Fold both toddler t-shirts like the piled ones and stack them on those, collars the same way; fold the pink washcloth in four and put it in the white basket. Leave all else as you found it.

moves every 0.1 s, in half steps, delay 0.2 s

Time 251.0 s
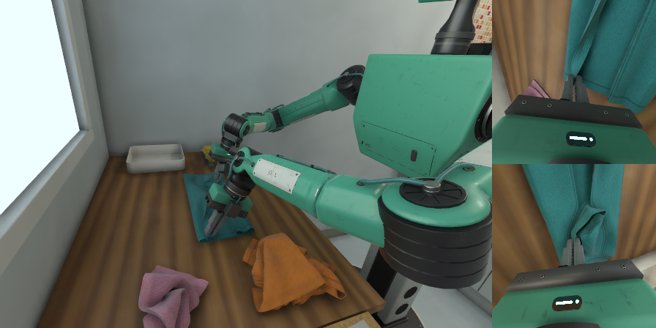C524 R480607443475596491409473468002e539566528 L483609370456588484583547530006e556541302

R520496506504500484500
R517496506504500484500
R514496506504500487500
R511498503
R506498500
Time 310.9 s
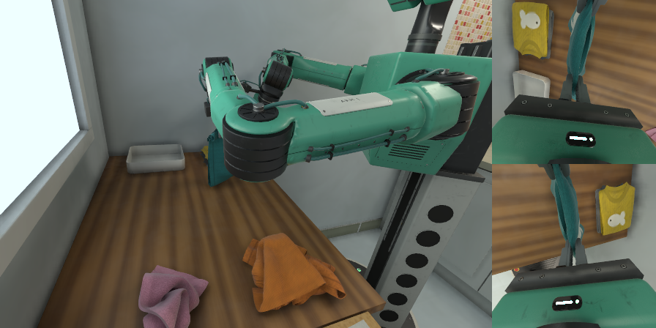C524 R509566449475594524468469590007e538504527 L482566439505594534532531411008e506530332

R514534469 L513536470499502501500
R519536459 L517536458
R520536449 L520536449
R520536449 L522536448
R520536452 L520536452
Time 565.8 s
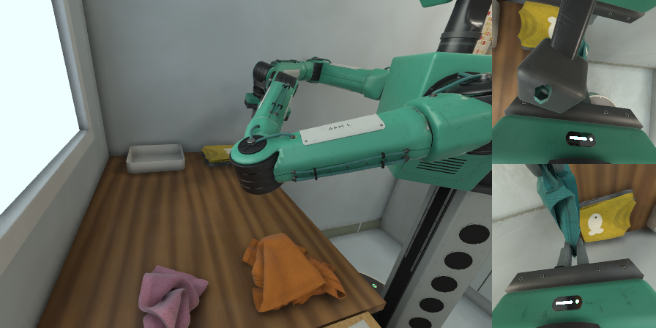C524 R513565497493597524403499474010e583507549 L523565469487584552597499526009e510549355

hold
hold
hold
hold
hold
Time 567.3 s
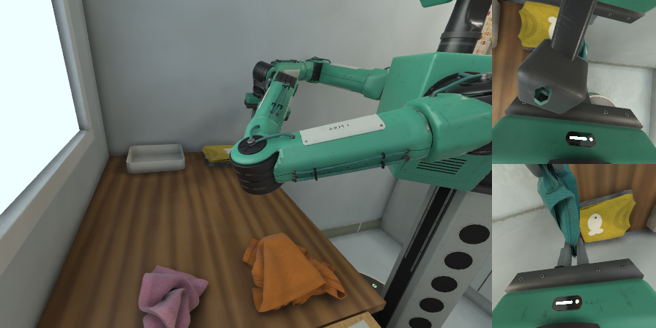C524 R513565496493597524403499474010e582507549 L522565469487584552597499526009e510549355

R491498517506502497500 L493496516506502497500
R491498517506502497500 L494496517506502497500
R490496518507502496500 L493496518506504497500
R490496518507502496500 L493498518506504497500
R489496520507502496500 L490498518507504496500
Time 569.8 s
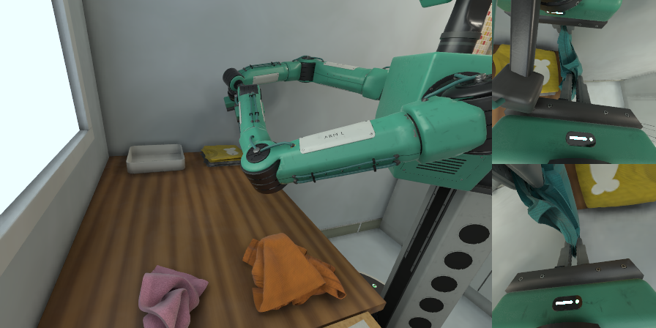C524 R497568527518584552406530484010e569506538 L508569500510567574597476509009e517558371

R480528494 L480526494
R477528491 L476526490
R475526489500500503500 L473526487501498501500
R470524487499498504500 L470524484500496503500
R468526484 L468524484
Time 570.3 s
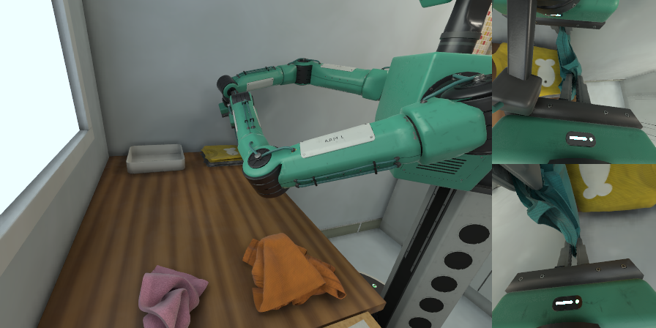C524 R491575526519583552406531484010e564511533 L503576500511567574597475508009e518561370

R466524486500498503500 L466524486500498503500
R466526486500498506500 L466524486500498503500
R469524486499498507500 L468524484499496504500e499500493
R470522487499496507500 L470522487499494504500e497498494
R470522487500496506500 L470522487499494507500
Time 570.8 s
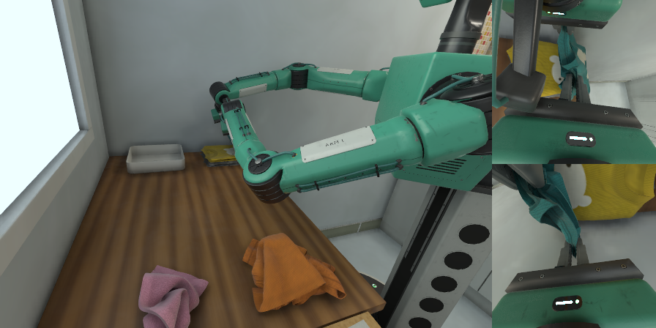C524 R481583522514585551406527481010e559516526 L493584496507567574597478511009e518562368

R472524488499496507500 L472524486499496507500
R473524487499496507500 L472522486499496504500
R475522489499496507500 L473522487499494504500
R477520491499498507500 L479520490499494504500
R480518491499498507500 L482520490499496504500
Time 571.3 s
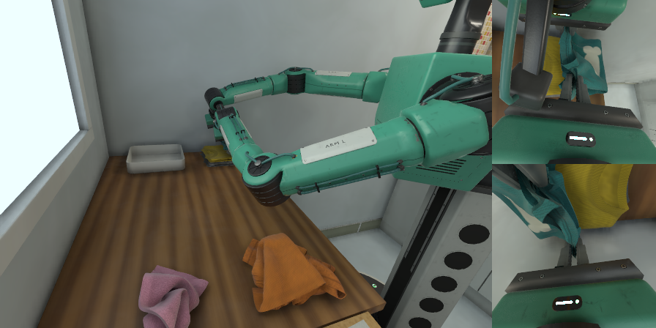C524 R474589520509586550405522478010e555520520 L486590494501568573597482515009e518563366

R484516493497496506500 L484516493499496504500
R489516494499496504500 L487516493499496504500
R492514494499498504500 L492514494499496504500
R492514494500498506500 L492514494499496504500
R492512494 L492512494
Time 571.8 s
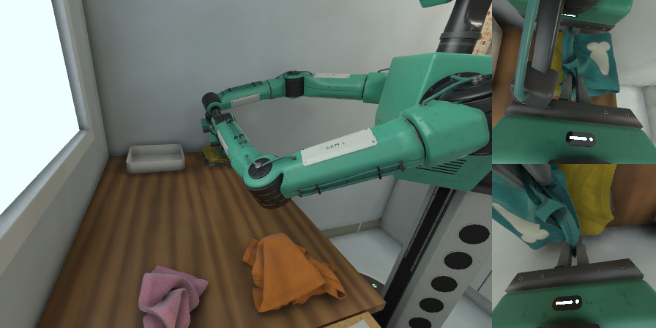C524 R469594518503588548405517475010e554523518 L481595492495569572597486520009e518564366

R493512496499498504500 L493510496500498503500
R496510496 L496510496500496503500
R497510497499498504500 L496510496
R497512497e496504490 L497510497497498503500
R499512499 L497508497497498503500
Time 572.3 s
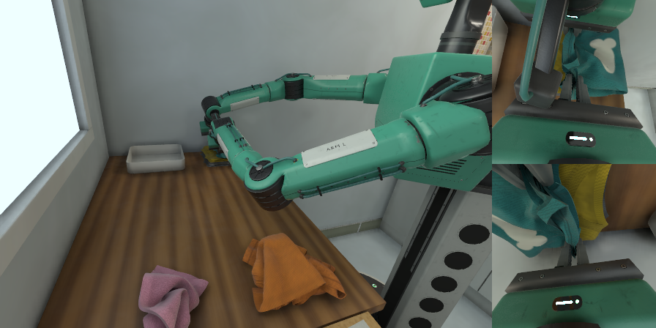C524 R467597517500588547405514474011e554525517 L479599491492569571597489522009e519565365

R499510499500500503500 L499506499
hold
hold
hold
hold
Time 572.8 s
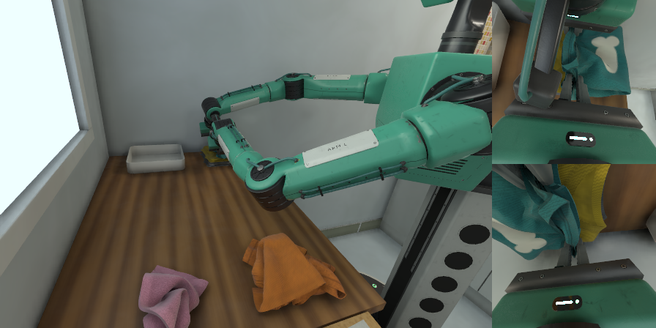C524 R466598517498588548405513473011e553525516 L478600491490570571597490523009e519565366

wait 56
R501506499499502496500 L499504499500504497500
R501506499501506490500 L499504499503510492500
R500506497504508487500 L499504499504512490500
R500504497504508484510 L499504499504512487510
R499504496501504493504 L497506497503510492504
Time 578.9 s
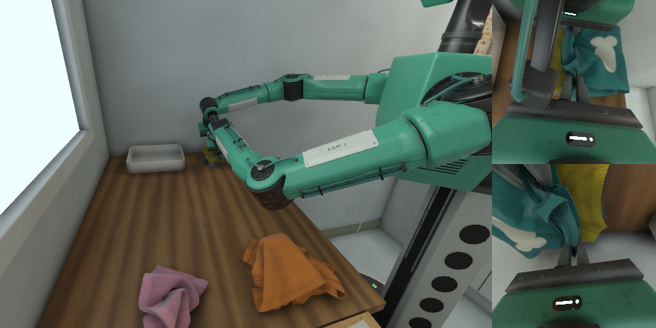C524 R466598517507587549405521477011e551526511 L478600491499569573597484517009e519565367

R499504496499498504503 L496504499500504497504
R499500499497496511500 L497500497500500503500
R497502500496496510507 L496502499497496506509
R494504497497496508500 L493502496497492506500
R494502494499496507511 L492502497497492508514
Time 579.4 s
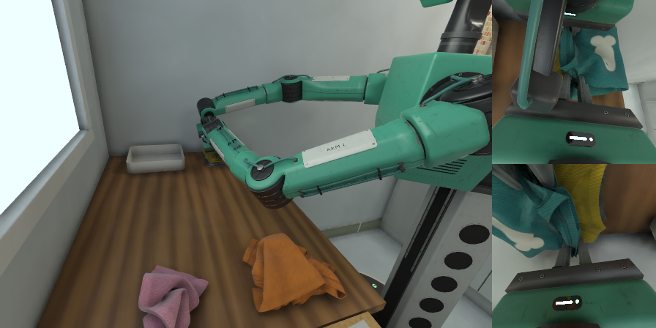C524 R465599517505588548405518476016e551526511 L477600491502568573597482515015e520565368

R496502496499496507500 L492504497497492508500
R497500497497498506504 L494500497497494506506
R497500497497498506500 L496500496497494506500
R496502499499498504504 L494502497499496504505
R496502499499498504500 L493502496499496504500
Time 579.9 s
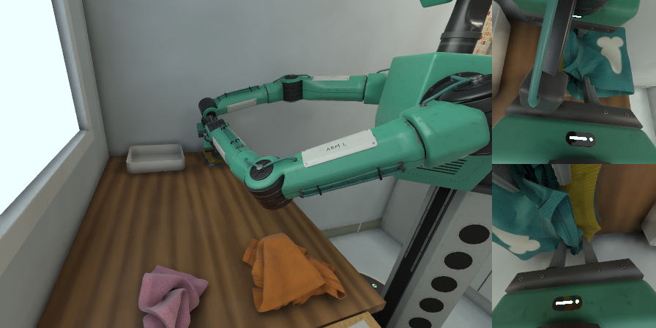C524 R464599516499589546405513473032e552526513 L475601490493570571597488521034e519565367

R497502497499498504504 L493502496499496504505
R497502497 L492502497499496504500
R496502499499498501504 L493502499497496503506
R494502497499498501500 L493502496
R496500496500498503504 L493502496499498501505
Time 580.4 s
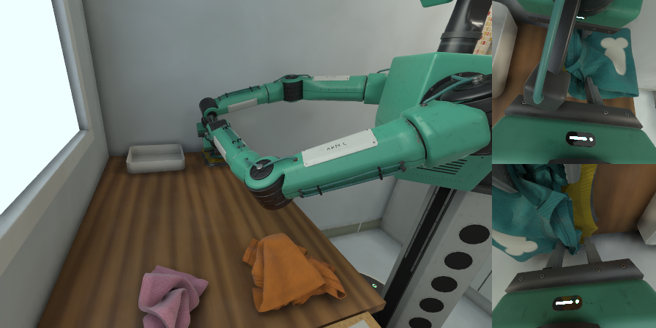C524 R462599516496589545405510471044e552526513 L473601490489570570597491524050e519565367

R496500496 L493502496500498503500
R496502499499500504504 L494502497500498503505
R494502497 L493502496497496503500
R496500496499498501503 L494502497499498501505
R496502496499498501500 L493502496499498501500
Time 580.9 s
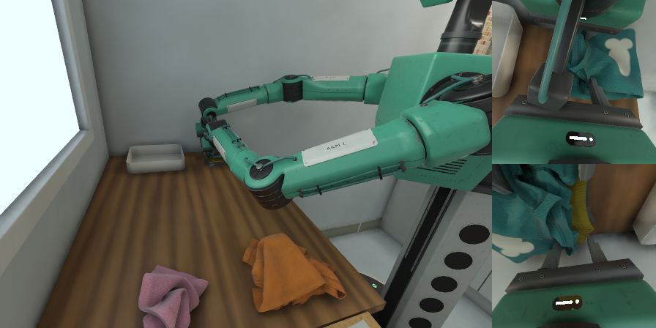C524 R461599515494589545405509471053e552527513 L472601489487570570596492526060e519564366

R496502496499498504504 L494502497500498503505
R496500496 L492502497
R496500496 L494502497
L494502497499498501500
R497502497
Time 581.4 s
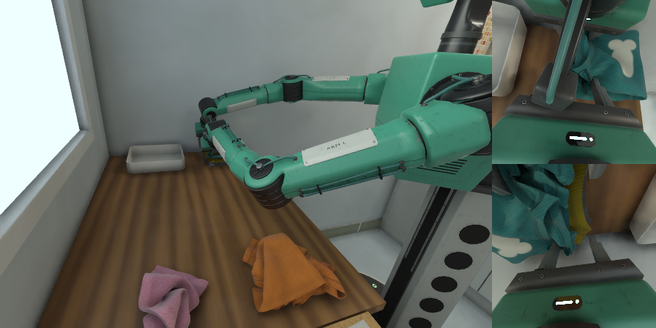C524 R460599515493589545405507470060e551527512 L470601489485570570596493527071e519564366

hold
hold
hold
R497502497 L496502496
R496502496 L493502496497500503500
R493500496 L490502496
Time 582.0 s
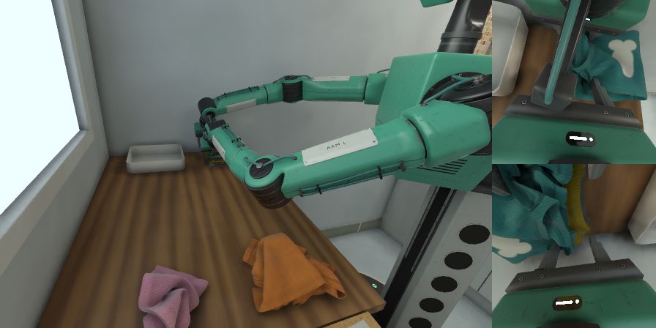C524 R459599515493589545405507470061e551527511 L470601489485570570596493528071e519564366

R493500496 L492502494
R494502494 L492502494
R494502494 L492502494
R494500494500502503500 L493502496
R494500494 L493500496
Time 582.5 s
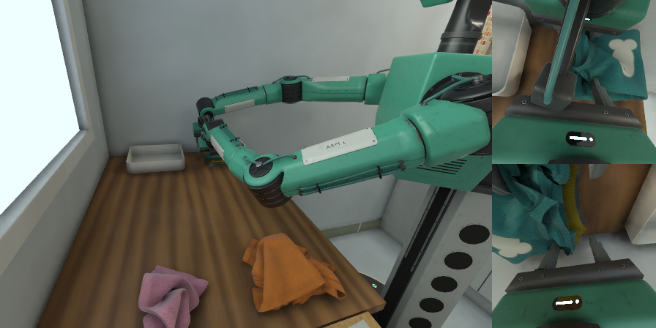C524 R457599514493589545405507470060e550528509 L468601488485570569596494528071e518564367

R496494496 L496494496
R499488496 L497488494497500503500
R500474494 L500474494
R503464494 L503462494500498503497
R506458492497498503500 L504458493499496501500
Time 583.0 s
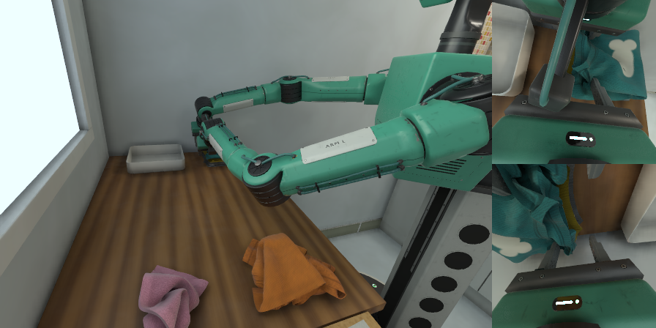C524 R456597513492589545405507471060e549527508 L466599487484571568596495528070e517562366

R509460489496498501496 L507460487494496500496
R514462486494498500500 L513462482490496499500
R520464480494500500500 L517464475489496500496
R528464475493500501500 L524462468489494500500
R536464471493498501495e515476530 L533462462489494497496
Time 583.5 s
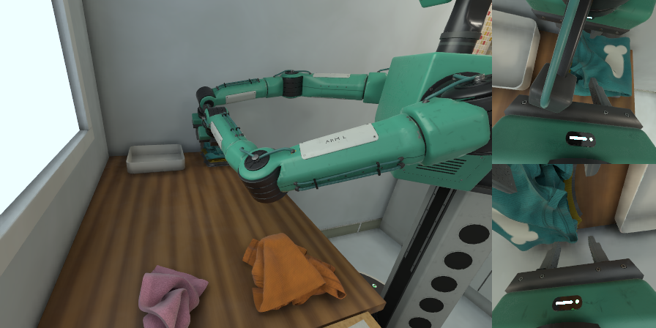C524 R459587509491591541405504469056e552521514 L469588483481576563595498532059e515558363

R541464468493498501500 L537464455489494497500
R546464464492500500500 L540462452489496497497
R548468461493500499500 L543466447489496497500
R550466459494500500496 L544462445490496499497
R551466458494500500500 L547464445490496499500
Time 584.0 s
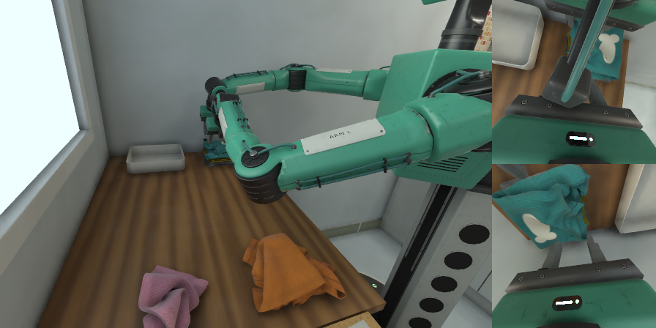C524 R469578501490593535405502468051e557515523 L478579472480581555593499537052e512553353

R553468459493498499500e515482521 L548464444490496499497e494492480
R553470459493498499500 L547468445492496497500e490484462
R550472462494500500497 L544472448493498499500
R544476465 L540472452493498499500
R538478471497500500500 L536476459494498497500
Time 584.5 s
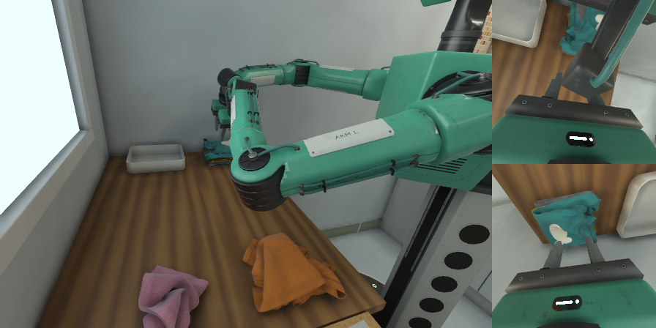C524 R482571491489595530406500467044e562511530 L489571458478585547592501540046e510550343

R526488483 L521486476496498499500
L509494492499500499497
R501500499499500499500 L503498500500500500500
hold
hold
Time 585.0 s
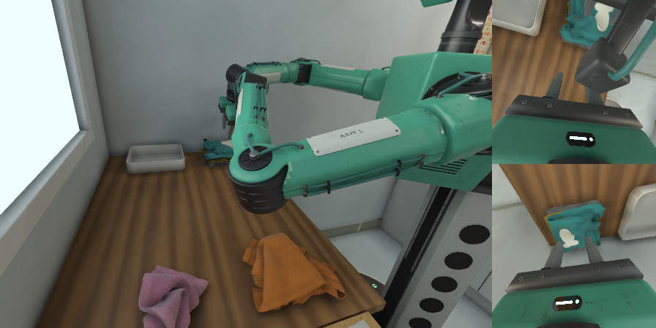C524 R487568487489595529406499467044e563510531 L494568452479587545591501541043e510548339

hold
R503496500
hold
L503498503
hold
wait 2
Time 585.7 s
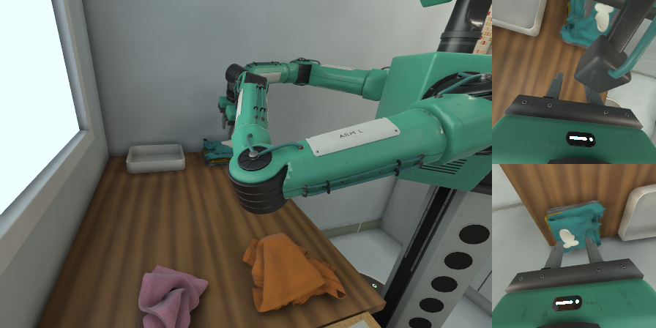C524 R487568487490595529406500467044e563510532 L494568453478587545591501542043e510548340

B500500503
B498502514
B496504529
R501496496 B494506543
B492507556
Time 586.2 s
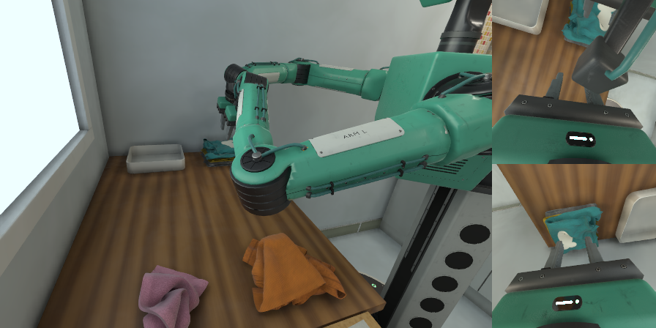C524 R484568481488595528407499463044e559510528 L493568447477587544589501545043e513548334

B490509565
B489509572
B489509574
B489509574
B491509567
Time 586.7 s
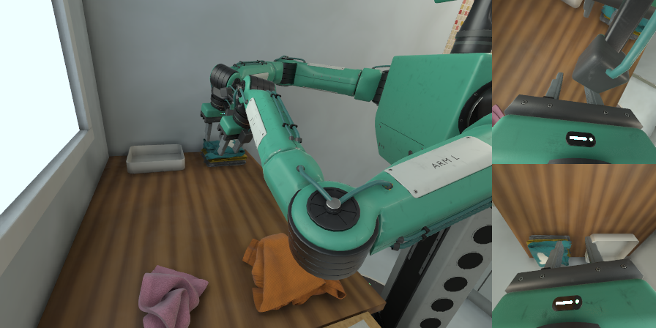C524 R474568431481595524420500440044e536510500 L491568400466587536574501567043e537548300

B492508559
B493506549
B495504535
B497502519
hold
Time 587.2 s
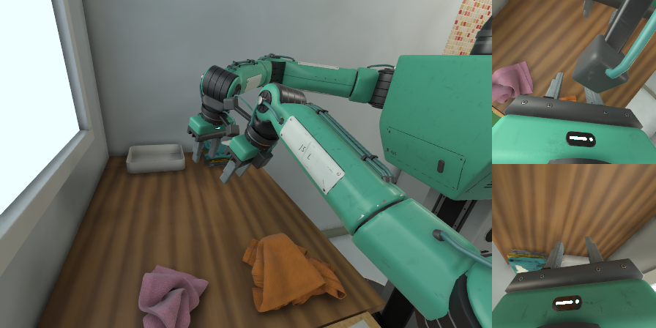C524 R474568398478595521431500427044e521510473 L496568370460587530562501579043e562548278

hold
hold
hold
hold
hold
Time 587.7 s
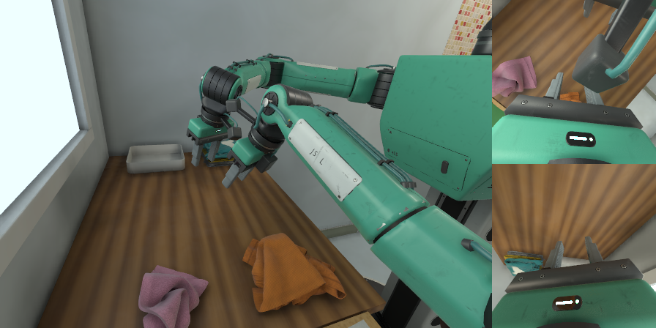C524 R474568396477595520432500427044e521510471 L496568369460587529561501579043e564548277

hold
R509500497497506500500 L511500494500494497500
R514502494496514499500 L524502487500488494500
R520502492496520499500 L533502482499484493500
R523502489494522500500 L535504479499482490500
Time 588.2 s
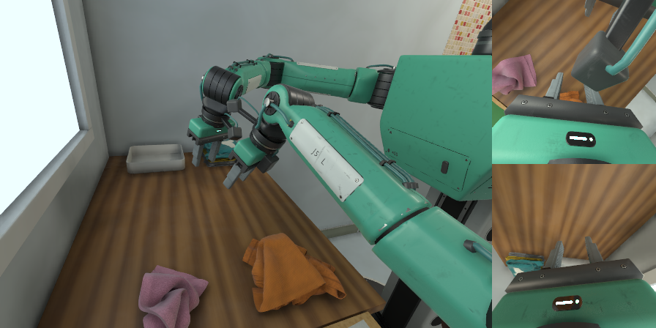C524 R476569396479596520427499431044e521511471 L499568368461588527556500583043e564549276

R524502487493524499500 L538504479499482487500
R526504489493526499500 L541506479499480487500
R527506487493528499500 L544506476496476487500
R528506486493528499497 L547506473497476486500
R530504485492530497500 L550504471497474486500
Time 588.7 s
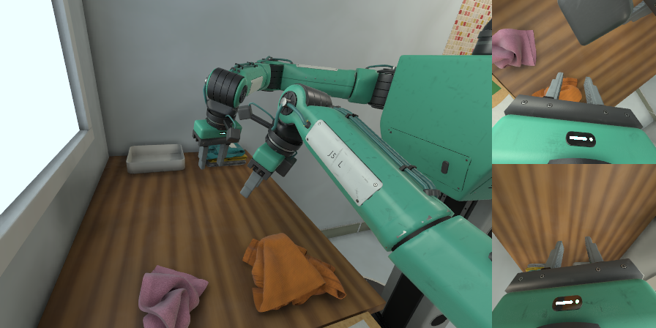C524 R482570392485597518413496450044e521513470 L510570362466592518539496592043e567549273

R530504485492532497500 L550504471497474486497
R531506483490534499500e499508496 L554506472499474484500
R531506483490534499500 L554506472499474484500
R533504485492534497500 L555506471497472483500e513488479
R531504483492532497500 L554504472496472484500e510468470
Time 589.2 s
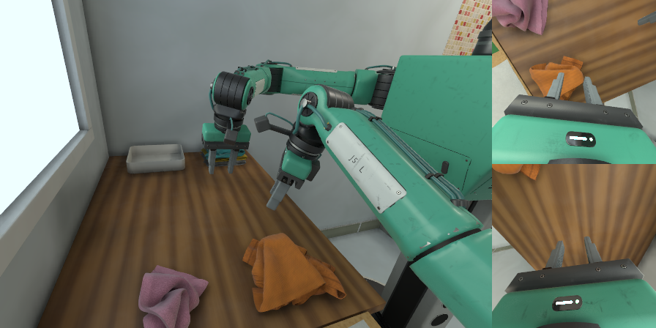C524 R488572388491599514403495476041e520516470 L521572355474596511518494598040e571551269

R530506485490532499500 L554506472496474484500e510460468
R530506485490532499500 L553506473499474484500e513466470
R528506486492532497500 L551504475499474484500e514468469
R527504485493530499500 L548504475497476486500e513466473
R527504485493528499500 L547504476499478487500e514464475
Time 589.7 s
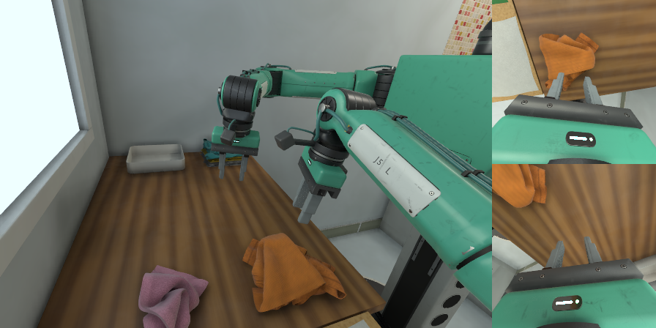C524 R497574384497600508400496509041e521519470 L536574347487599503490495599040e574543261

R526504486493526499497 L545504478499478487500e516466473
R526504489493526499500 L543504480499480487500e516480479
R521502490493524499500 L537502483497482489500
R518502490493520499500 L533502485499484490500
R516502493494516500500 L527502487499486493500
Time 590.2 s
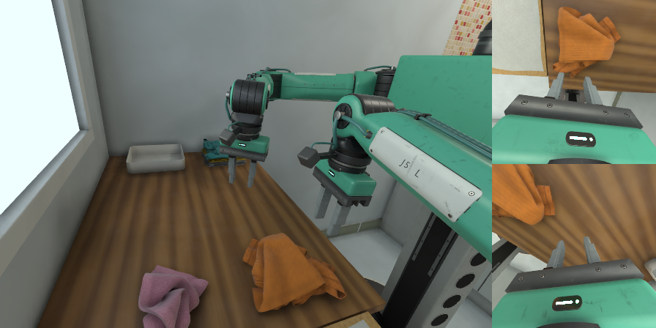C524 R502575380500600502405499532038e521522470 L547575341497600500472499596040e578536255

R510500496 L518500493499492496500
hold
R501500501499500499500
R501500501
R504498501 L500498500
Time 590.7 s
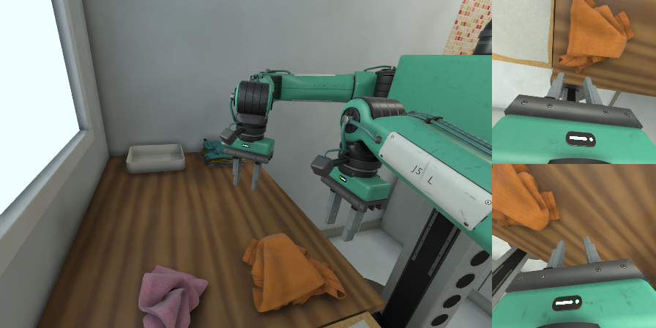C524 R504575379500600500407500537038e521523471 L550575339500600500467500594040e580537253

R513498502500504500500 L496496484500498500500
R523498500501506501500 L490494467500496500500
R530498499501508501500 L488494456500494500500
R534498497500510500500 L485494453500494500500
R537500497499510499500 L482492450500494500500
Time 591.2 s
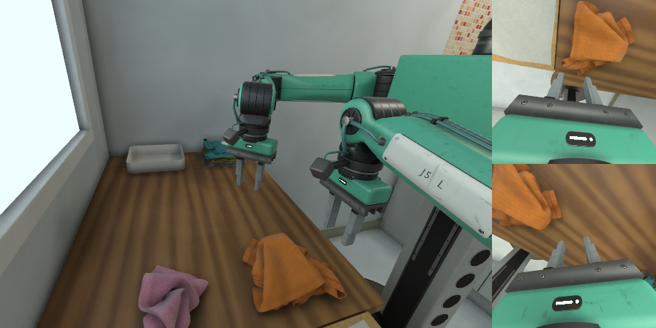C524 R508575379500600500409499541038e521523471 L547574332500600500464500593040e584535250

R541502496500510500503 L481492446500494500500
R542502492500512500500 L481492443501494501500
R545500489500512500500 L481492440501494501500
R545502486500514500500 L479492439500492500500
R544502485500514500500 L479492442499492499500
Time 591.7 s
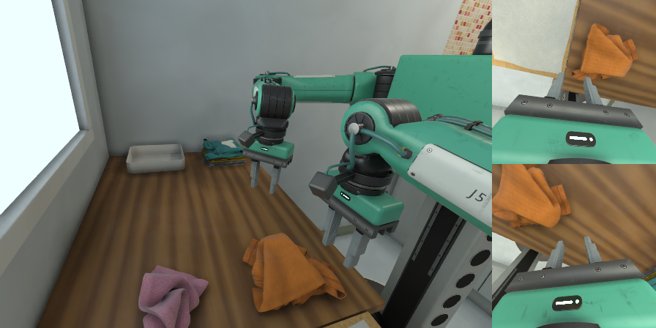C524 R518576377500600500413500549041e521525470 L542573319500600501459499591040e594533243

R544504482499514499500 L479492445500492500500
R545504478499514499500e496502473 L478492446499490501500
R544506473500514500500 L478492449499490501500e516484490
R541506471500516500500 L478492452500492500500e514486492
R543508461500514500500 L479492456500492500500
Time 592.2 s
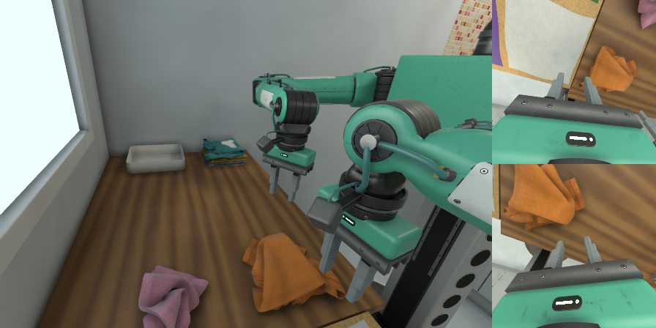C524 R529577371500600500420500560041e520526464 L536572304500600500452500588040e601530238

R544512451500514500500 L479496462500490500500
R547514442500514500500 L480496469499490501500
R547516437499512499500 L480496474499490501500
R549518432499512499500 L480496480500490500500
R547522431500512500500 L480496486500492500500
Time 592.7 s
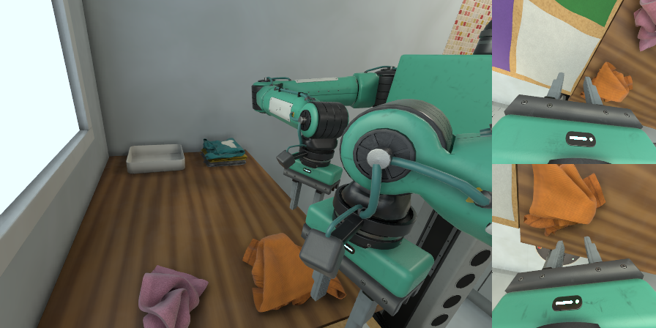C524 R541581357501600500429500570041e520529448 L530571293500600500445500583040e603529237

R544522434499512501500 L482496490500492500500
R540522438499512501500 L483498489500492500500
R534522446499512501500 L485498490499492501500
R529524455500512500500 L486498491499492501500
R523524466499512499500 L486496494500492500500
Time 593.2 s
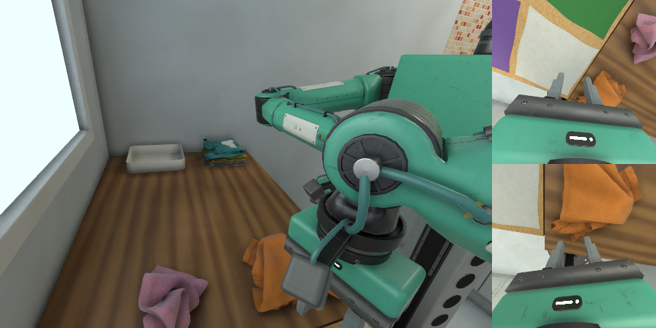C524 R552588339500600500438500578041e523534428 L525571289500600500438500578040e602529238

R516522476497510500500e509508475 L489496494500492500500
R511522483499506501500e507508482 L490498496500492500500
R507520487 L492498497499494501500
R507522493500502500500 L493498499499494501500
R506522494 L496498499500494500500
